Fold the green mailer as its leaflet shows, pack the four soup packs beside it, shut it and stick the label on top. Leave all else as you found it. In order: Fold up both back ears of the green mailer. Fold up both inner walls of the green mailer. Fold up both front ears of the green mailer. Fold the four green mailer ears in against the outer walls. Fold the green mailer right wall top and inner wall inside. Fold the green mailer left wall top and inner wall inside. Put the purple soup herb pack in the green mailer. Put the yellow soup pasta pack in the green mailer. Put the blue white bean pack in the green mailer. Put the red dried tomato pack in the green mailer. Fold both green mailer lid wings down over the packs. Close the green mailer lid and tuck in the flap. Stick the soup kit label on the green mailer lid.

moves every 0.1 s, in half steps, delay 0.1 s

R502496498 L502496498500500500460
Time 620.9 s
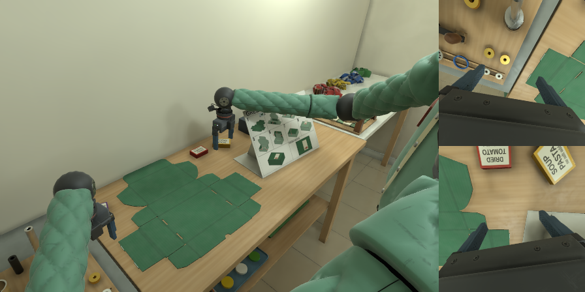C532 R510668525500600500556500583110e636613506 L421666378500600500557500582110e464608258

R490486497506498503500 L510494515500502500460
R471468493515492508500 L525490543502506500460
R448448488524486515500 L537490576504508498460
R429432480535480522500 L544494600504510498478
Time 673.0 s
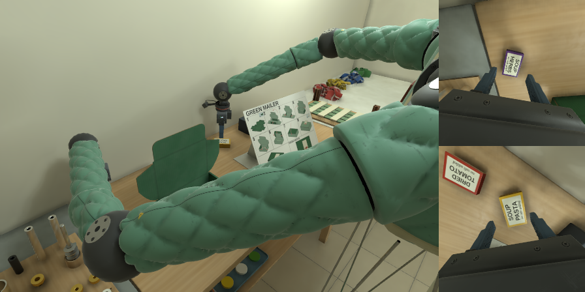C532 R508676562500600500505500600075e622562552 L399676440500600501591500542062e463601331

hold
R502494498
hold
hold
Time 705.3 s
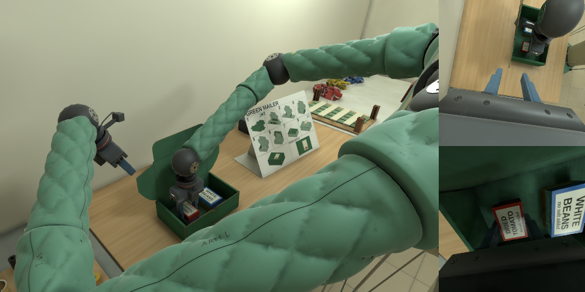C532 R478686435500600500572500569064e561578515 L437629423532588535569503428040e463590285

R502490502
R502458502
R504420500e497464512
R506388499e496442519
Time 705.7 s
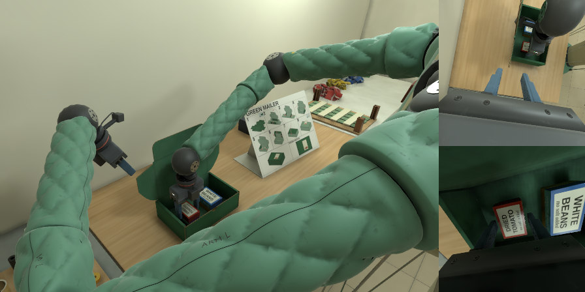C532 R478683435500600500572500569064e562577516 L437629423532588535569503428040e463590285

R508372501e498434520
R508368513e505432524
R507368527500500500508e513432529
R506370538e520434530
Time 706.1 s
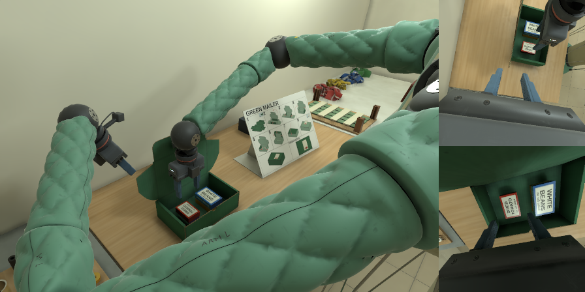C532 R479654437499600500572500569064e564558524 L437629423532588535569503428040e463590285

R507374543e524436529
R505372546e523436525
R500374548e523442522
R487390558e518448516
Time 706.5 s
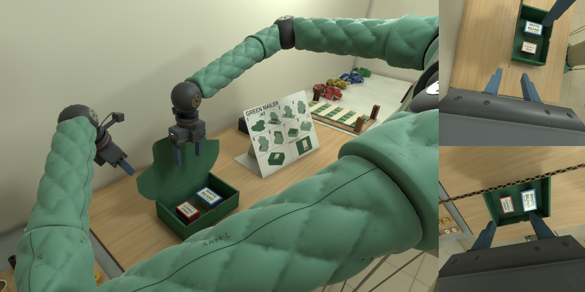C532 R479631445499600500572500569072e569546530 L437629423532588535569503428040e463590285

R474414568 Le496504517
R469456558
R471486542
R486510520
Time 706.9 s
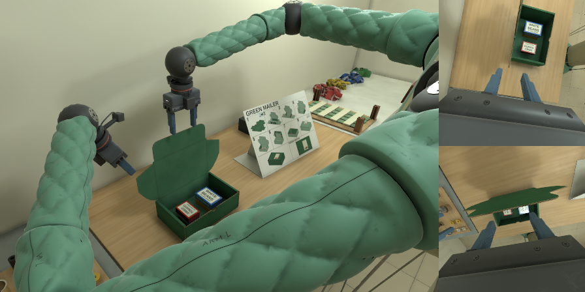C532 R473613459500600500572500569072e574537533 L437629423532588535569503428040e463590285

hold
hold
R506496499500500500500
R504498500
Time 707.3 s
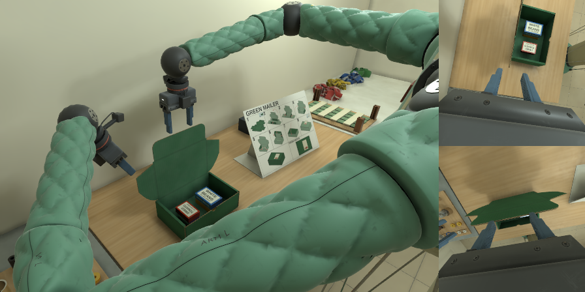C532 R472614460500600500572500569072e574537533 L437629423532588535569503428040e463590285

R502510500
R500520502
R502518502
R508510497
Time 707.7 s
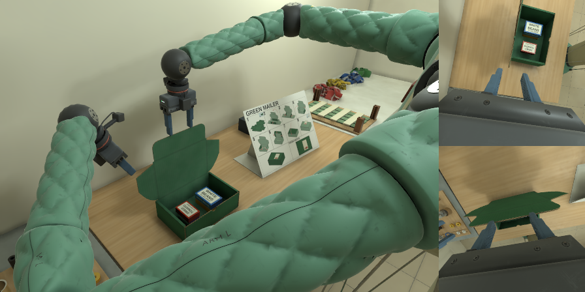C532 R471617460500600500572500569072e573539533 L437629423532588535569503428040e463590285

R529506472
R551512450
R558522443
R551532450e491524493
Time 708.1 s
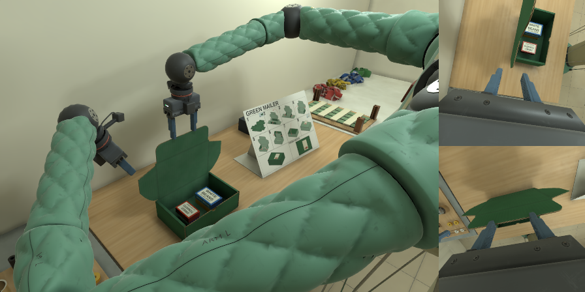C532 R478618454500600500573500569072e574540533 L437629423532588535569503428040e463590285

R542540459e491526493
R531548470e491528493
R520552482e491538491
R515548488e491536491
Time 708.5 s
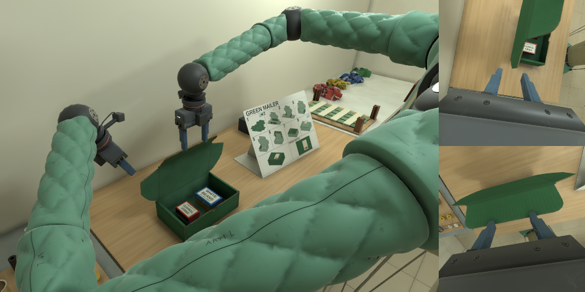C532 R485625446500600500573500569072e573544533 L437629423532588535569503428040e463590286

R511546493e493534493
R508544497e491532491
R502542502e491528491
R500542504
